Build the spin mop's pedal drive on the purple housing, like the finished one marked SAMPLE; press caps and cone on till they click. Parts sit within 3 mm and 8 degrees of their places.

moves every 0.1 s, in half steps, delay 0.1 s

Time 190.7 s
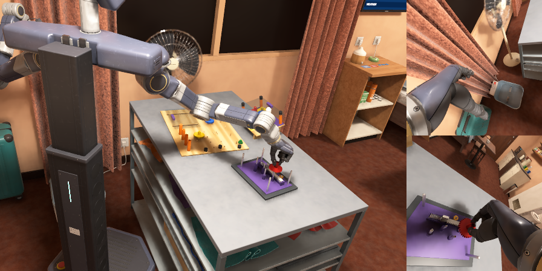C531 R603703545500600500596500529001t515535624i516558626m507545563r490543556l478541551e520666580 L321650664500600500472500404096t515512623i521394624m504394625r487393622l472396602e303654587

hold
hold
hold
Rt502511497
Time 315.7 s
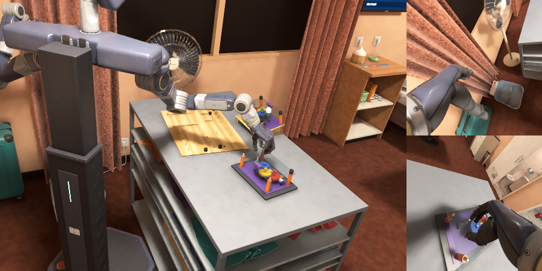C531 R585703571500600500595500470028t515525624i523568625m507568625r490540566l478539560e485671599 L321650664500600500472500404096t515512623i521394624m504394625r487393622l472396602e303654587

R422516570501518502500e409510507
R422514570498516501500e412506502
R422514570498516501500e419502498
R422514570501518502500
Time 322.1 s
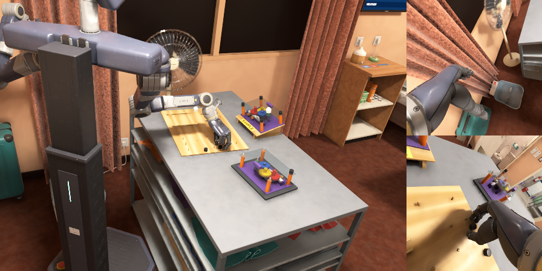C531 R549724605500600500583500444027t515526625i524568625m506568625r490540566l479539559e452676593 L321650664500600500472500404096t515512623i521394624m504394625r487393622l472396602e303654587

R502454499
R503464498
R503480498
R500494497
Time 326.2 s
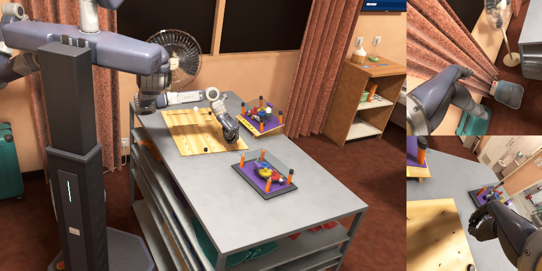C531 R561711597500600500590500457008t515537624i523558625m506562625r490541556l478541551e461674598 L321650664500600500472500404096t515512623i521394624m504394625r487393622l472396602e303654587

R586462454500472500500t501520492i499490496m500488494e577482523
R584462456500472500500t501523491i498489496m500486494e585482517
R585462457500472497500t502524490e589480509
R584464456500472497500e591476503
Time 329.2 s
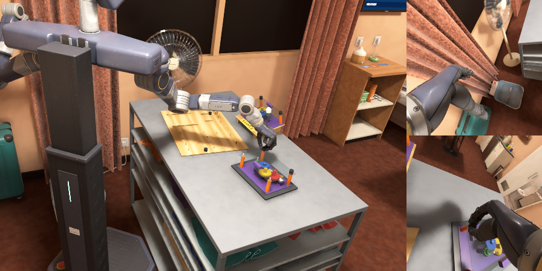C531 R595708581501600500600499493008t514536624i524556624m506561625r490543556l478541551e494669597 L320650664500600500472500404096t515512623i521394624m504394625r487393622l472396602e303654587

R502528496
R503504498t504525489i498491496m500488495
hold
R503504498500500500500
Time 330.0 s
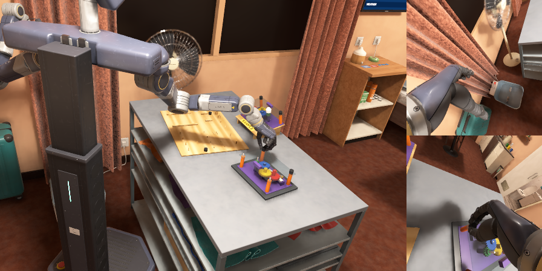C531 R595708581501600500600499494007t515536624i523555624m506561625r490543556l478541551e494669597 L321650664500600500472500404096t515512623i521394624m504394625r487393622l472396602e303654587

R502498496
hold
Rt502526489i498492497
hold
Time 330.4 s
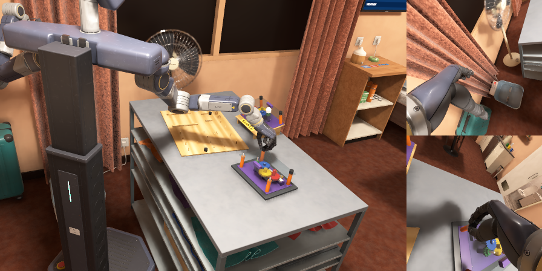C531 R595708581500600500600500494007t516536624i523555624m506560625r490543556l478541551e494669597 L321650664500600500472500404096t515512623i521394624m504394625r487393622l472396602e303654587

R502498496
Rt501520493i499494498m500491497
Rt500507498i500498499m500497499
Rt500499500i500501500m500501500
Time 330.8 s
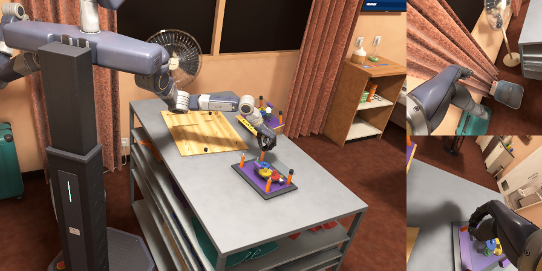C531 R595708581501600500600499494009t515535624i524557624m506561625r490543556l478541551e494669597 L321650664500600500472500404096t515512623i521394624m504394625r487393622l472396602e303654587

Rt500498500i500502500m500502500
Rt500498500i500503500m500503500
Rt500497500i500504500m500504500
Rt500494499i500506500r500500503l500500503
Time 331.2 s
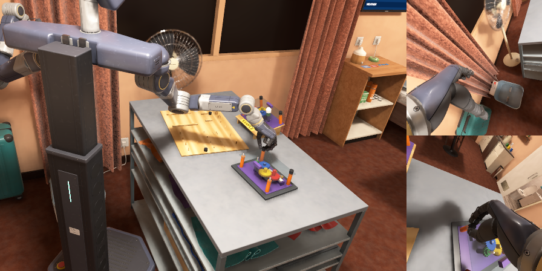C531 R595708581501600500600499494015t516532625i524560624m506564625r490543556l478541551e495669597 L321650664500600500472500404096t515512623i521394624m504394625r487393622l472396602e303654587

Ri500505501r500499504l500499503
Rt500497500i500504501m501501500r500498507l501498506
Rr500499504l500499503
Rr500500504
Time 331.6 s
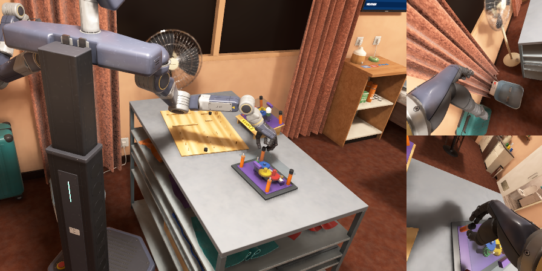C531 R595708581500600500600499494024t515527624i524566625m507566625r490541563l478540556e495669597 L321650664500600500472500404096t515512623i521394624m504394625r487393622l472396602e303654587

Ri500501500r500500502l500500502
Rr500500502
Rr500500502
Rl501500501
Rr500499501l501500501
hold
R496484498t500498500i500502500m500502500l500499501
R492456499
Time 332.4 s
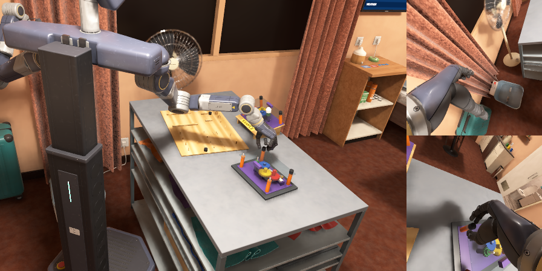C531 R595707581500600500600500494024t515527624i524566625m507566625r490540566l479539559e495669597 L321650664500600500472500404096t515512623i521394624m504394625r487393622l472396602e303654587

R469452505
R435474513
R411498518500500503500e418522506
R404510521e409526497
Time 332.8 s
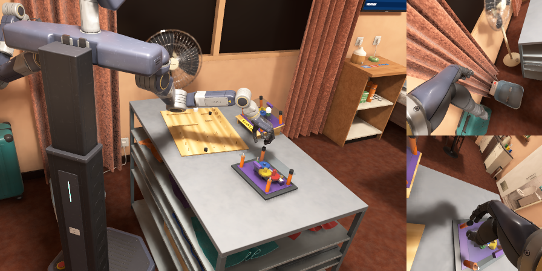C531 R585700583501600500600499494028t515525624i524568625m507568625r490540566l479539560e484671599 L321650664500600500472500404096t515512623i521394624m504394625r487393622l472396602e303654587

R403516519e402532485
R404520518e401532473
R404518518e401526466
R403518519e400520459
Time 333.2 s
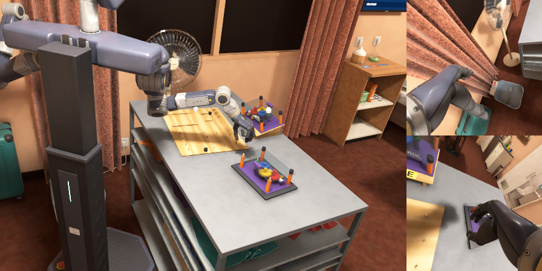C531 R564703588500600500600500494028t515525624i524568625m507568625r490540566l479539560e462677594 L321650664500600500472500404096t515512623i521394624m504394625r487393622l472396602e303654587

R403518519e403514452
R404518518e404506451
R409520517
R413526517
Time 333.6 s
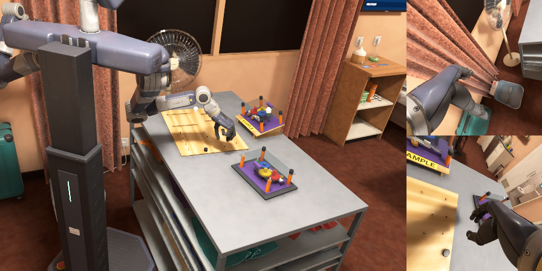C531 R541707593500600500600500494028t515525624i524568625m507568625r490540566l479539560e441679583 L321650664500600500472500404096t515512623i521394624m504394625r487393622l472396602e303654587

R432532513
R462538506
R487532502
R497516500
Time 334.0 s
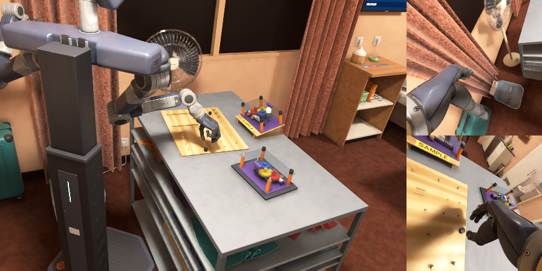C531 R531714595500600500600500494028t515525624i524568625m507568625r490540566l479539560e431678576 L321650664500600500472500404096t515512623i521394624m504394625r487393622l472396602e303654587

hold
hold
hold
hold
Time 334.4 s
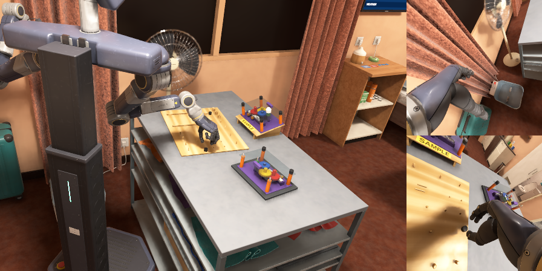C531 R531715595500600500600500494028t515525624i524568625m507568625r490540566l479539560e431678575 L321650664500600500472500404096t515512623i521394624m504394625r487393622l472396602e303654587

hold
hold
R500524500
R500546500
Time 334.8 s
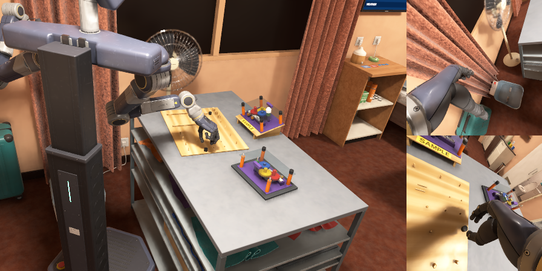C531 R531717595500600500600500494028t515525624i524568625m507568625r490540566l479539560e431678575 L321650664500600500472500404096t515512623i521394624m504394625r487393622l472396602e303654587

R500548500502500499500
R500536497
R500518497
hold
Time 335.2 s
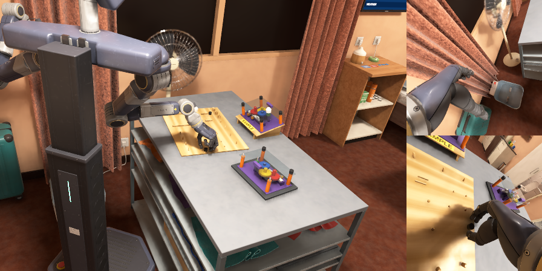C531 R530724596500600500600500494028t515525624i524568625m507568625r490540566l479539560e430678573 L321650664500600500472500404096t515512623i521394624m504394625r487393622l472396602e303654587

hold
R500500497t500505500i500497500m500496500
Rt500506500i500496500
Ri500496500m500496500
Rt500504500i500496500m500495500
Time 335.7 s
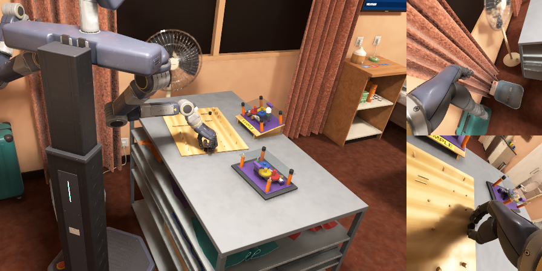C531 R530725596500600500600500494019t515530624i524565625m507564625r490540566l479539560e430678573 L321650664500600500472500404096t515512623i521394624m504394625r487393622l472396602e303654587

Rt500504500i500496500
Rt500504500i500496500m500495500
Rt499500500i500495500m499500500
Ri500495500
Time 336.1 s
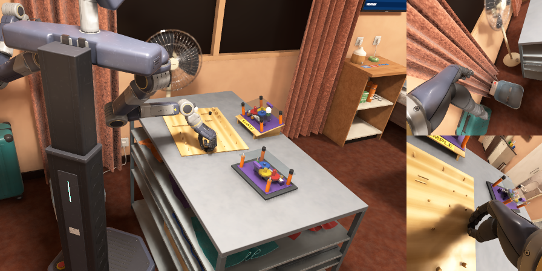C531 R530724596500600500600500494013t515532625i524560625m506561626r490540566l479539560e430678573 L321650664500600500472500404096t515512623i521394624m504394625r487393622l472396602e303654587

Rt500505498i500499499m500497499
Rt502516495i499496498m500493497r500501498l500501498
Rt502517495m500493497r500500497l501500497
Rt502517495i498493498m500492497r500500497l501501497
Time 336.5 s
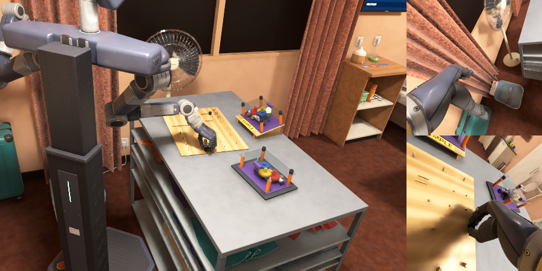C531 R530724596500600500600500494010t515535624i524560625m506560625r490541564l479539558e430678573 L321650664500600500472500404096t515512623i521394624m504394625r487393622l472396602e303654587

Rt502517494i498491497m500491496r500500497l501501497
Rr500500497
Rr500500497l500500498
R503496498r500500497l500500498
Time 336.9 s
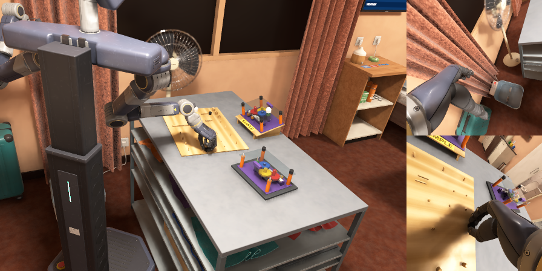C531 R530724596500600500600500494009t516535624i524560625m507560625r490540561l479540555e430678573 L321650664500600500472500404096t515512623i521394624m504394625r487393622l472396602e303654587

R507472492
R516448481r500501497l500501498
R536448458
R559460435
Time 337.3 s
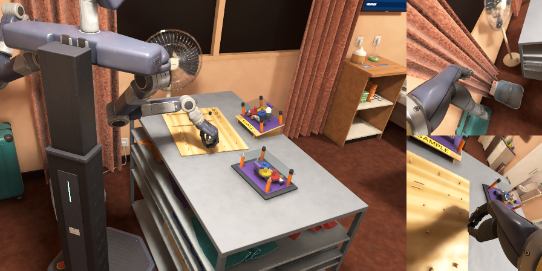C531 R534716591500600500600500494009t516535624i524560625m507560625r491541557l479541552e434680575 L321650664500600500472500404096t515512623i521394624m504394625r487393622l472396602e303654587

R572470422r499501499l500501499
R572474420
R571476421
R569476425r500502499e594536466
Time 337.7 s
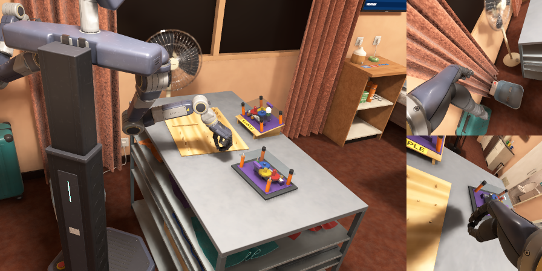C531 R551709573500600500600500494009t516536624i524560625m507560625r490542556l478542551e452688573 L321650664500600500472500404096t515512623i521394624m504394625r487393622l472396602e303654587

R561480428e586522482
R555482433t502517494m499490496e574496533
R557482436t502521492i498489496m499488495e579476564
R564478431t503523491i497487495m499487494e595472552
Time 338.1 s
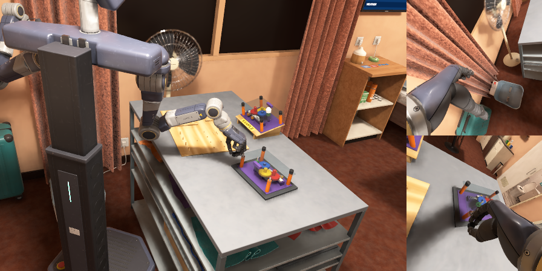C531 R562706561499600500600501494009t516536624i524559625m506560625r490543556l478542551e470689578 L321650663500600500472500404096t515512623i521394624m504394625r487393622l472396602e303654587

R569478422e607476523
R570478416e610474504
R572478415t501523490i498488495
R570478416
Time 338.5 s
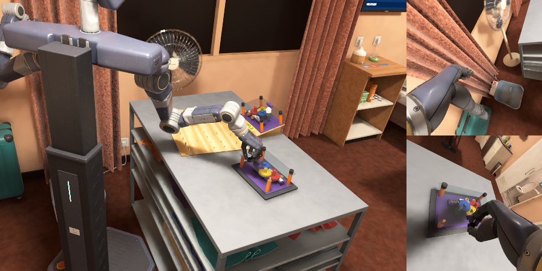C531 R577701544499600501600501494008t517536624i523559625m505559625r490543556l478542551e494682581 L321650664500600500472500404096t515512623i521394624m504394625r487393622l472396602e303654587

R568480417
R566488421
R557502433
R536524458
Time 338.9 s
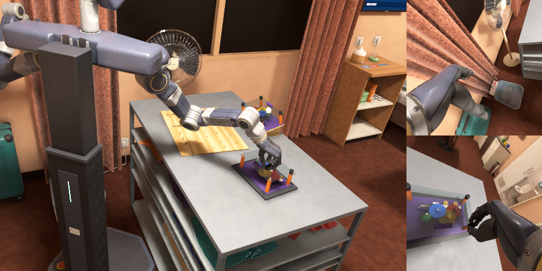C531 R591698528499600500600501494008t517536624i524559625m505559625r490543556l478542551e514675574 L321650664500600500472500404096t515512623i521394624m504394625r487393622l472396602e303654587

R514536482t500522491
R501526494t499521492
Rt498515495i498492497m500492496
hold
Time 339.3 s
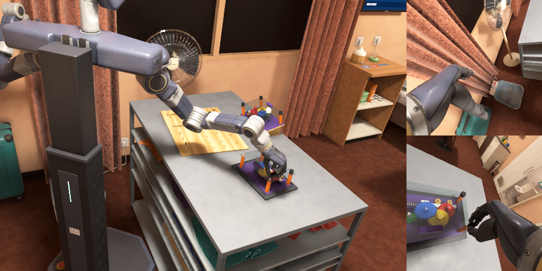C531 R593703526500600500600500494009t516535624i524559625m505559625r490543556l478542551e513676573 L321650664500600500472500404096t515512623i521394624m504394625r487393622l472396602e303654587

hold
hold
hold
hold
hold
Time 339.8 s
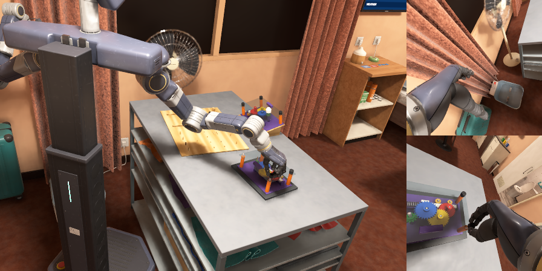C531 R593703526500600500600500494009t515535624i523559625m505559625r490543556l478542551e513676573 L321650664500600500472500404096t515512623i521394624m504394625r487393622l472396602e303654587

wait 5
R499500498
R498502501
R498506501
R500508500
R499510498
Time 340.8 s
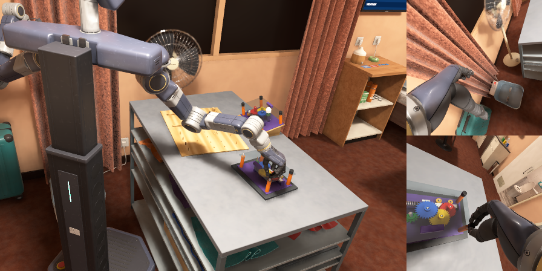C531 R593705526500600500600500494009t515535624i523559625m505559625r490543556l478542551e513676573 L321650664500600500472500404096t515512623i521394624m504394625r487393622l472396602e303654587

R499512498
R499512498
R499510498
R500510497
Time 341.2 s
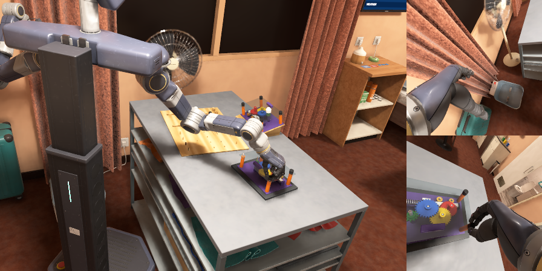C531 R593707526500600500600500494009t515535624i523559625m505559625r490543556l478542551e511677573 L321650664500600500472500404096t515512623i521394624m504394625r487393622l472396602e303654587

R500512497e501498504
R499516498t502520493i499492497m500491496
R500516500t502522492i499491497m500490496
R500520500t502524490i499490496m500489495
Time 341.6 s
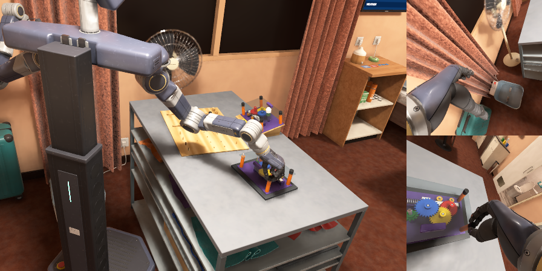C531 R593708526501600500600499493008t515535624i524558624m505559624r490543556l478542551e511677573 L321650664500600500472500404096t515512623i521394624m504394625r487393622l472396602e303654587

R500524497
R500528497i498490497
R503502498t503524490m500489496
hold
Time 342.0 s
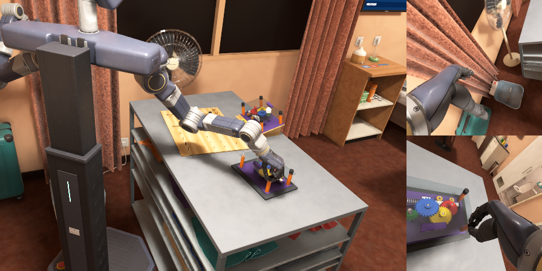C531 R593708526500600500600500493007t515536624i524558625m506559625r490543556l478542551e512677573 L320650664500600500472500404096t515512623i521394624m504394625r487393622l472396602e303654587

R504504499
hold
hold
hold
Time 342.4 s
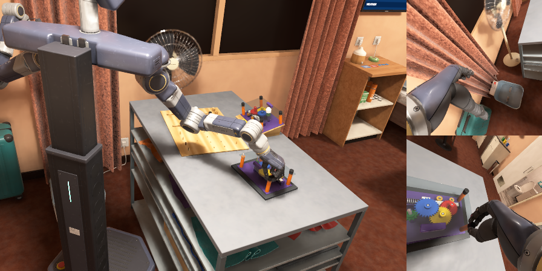C531 R593708526500600500600500493007t516535624i524557625m506558625r490543556l478542551e511677573 L321650664500600500472500404096t515512623i521394624m504394625r487393622l472396602e303654587

R500502500
R500498500
hold
hold
hold
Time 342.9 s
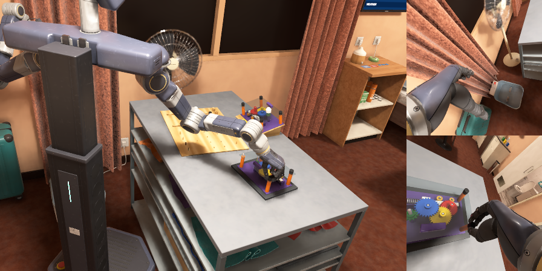C531 R593708526500600500600500493007t516535624i524558625m506558625r490543556l478542551e511677573 L321650664500600500472500404096t515512623i521394624m504394625r487393622l472396602e303654587

Rt501513496i499495499m500495498
Rt500499500i500499500m500499500
Rt500498500i500501500m500501500
Rt500498500i500503500m500503500
Rt500498500i500504500m500504500
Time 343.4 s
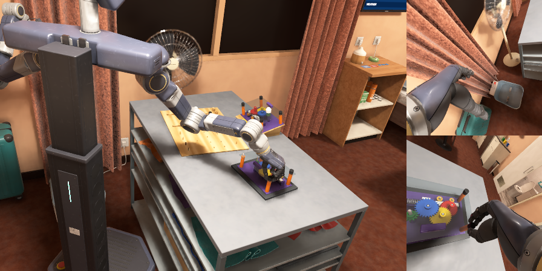C531 R593708526500600500600500494012t515532624i525559625m506560625r490543556l478542551e512677573 L321650664500600500472500404096t515512623i521394624m504394625r487393622l472396602e303654587

Rt500495500i500506500m500507500r500499502l500499501
Rr500498505l500500503
Ri499504500r500499504l500499503
Rm501501500r500498506l501498506
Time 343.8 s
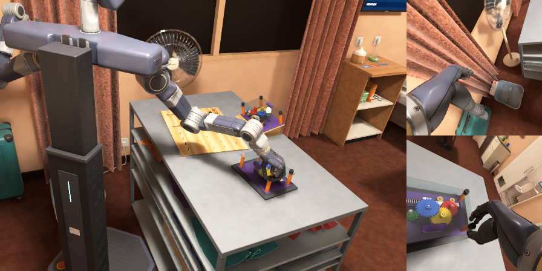C531 R593708527500600500600500494023t515528624i524565625m506566625r490542560l478541554e512677573 L321650664500600500472500404096t515512623i521394624m504394625r487393622l472396602e303654587

hold
Rr500499504
Rl500500502
Rr500500502
hold
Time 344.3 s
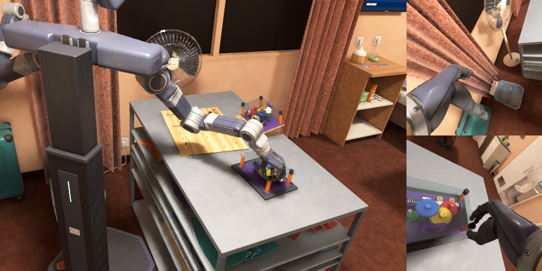C531 R593708526500600500600500494024t515527624i524566625m507567625r490540566l479539559e512677573 L321650664500600500472500404096t515512623i521394624m504394625r487393622l472396602e303654587

hold
R496470505500498500500t500498500i500502500m500502500
R493444518500494500500
R484454549500488500500
R472480580501480502500
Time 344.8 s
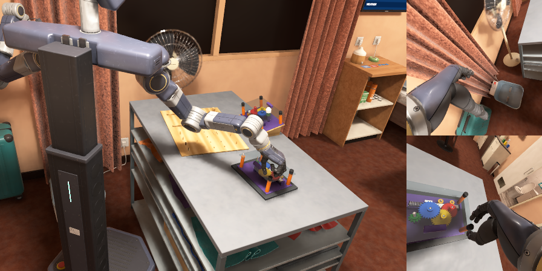C531 R592700530500600500600500497028t515526624i524568625m507568625r490540566l479539559e511676575 L321650663500600500472500404096t515512623i521394624m504394625r487393622l472396602e303654587

R465498595501476502500e448516531
R465504598500476500500e443518527
R467506596500476500500e443520520
R467506596501476502500e445518516
